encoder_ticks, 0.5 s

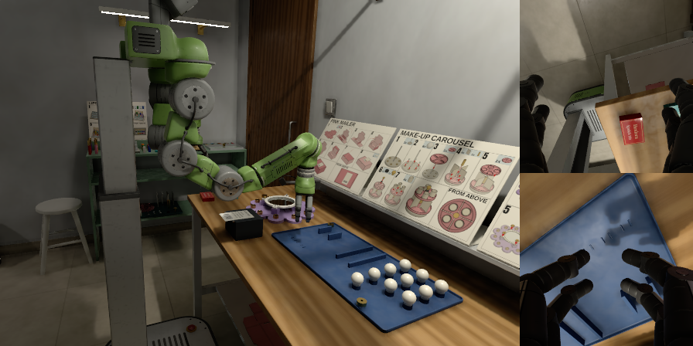R joints 2 -14 60 71 111 159 49, 474 -207 107, 0 1 -100, 50 87 1, 33, tips 18 -24 147, 18 24 147, -18 24 147, -18 -24 147. L joints 63 -18 84 47 118 150 -143, 269 564 151, 0 0 -100, 95 -31 0, 126, tips 18 74 147, 18 -74 147, -18 -74 147, -18 74 147. Torso joints 701. Base. Camera -130 -1120 539, 41 88 -25, 91 -42 4
2068,1884,2732,2859,3308,3857,2603,33,18,-24,147,18,24,147,-18,24,147,-18,-24,147,2762,1845,3006,2588,3388,3759,421,126,18,74,147,18,-74,147,-18,-74,147,-18,74,147,701,0,0,2048

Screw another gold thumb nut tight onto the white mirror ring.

2271,1892,2762,2802,3345,3807,2399,33,18,-25,147,18,25,147,-18,24,147,-18,-23,147,2761,1845,3006,2589,3388,3759,421,126,18,74,147,18,-74,147,-18,-74,147,-18,74,147,701,0,0,2048
